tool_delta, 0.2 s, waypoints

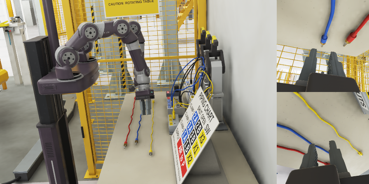R -10 610 1482, 0 92 -39, 80 -23 -56, 25. L -23 632 1959, 5 76 65, -100 0 7, 25. Base. Camera 702, -3 31 95, 100 8 0

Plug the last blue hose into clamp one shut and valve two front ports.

R447505534497482471500 L502501503500498502500 B500500500
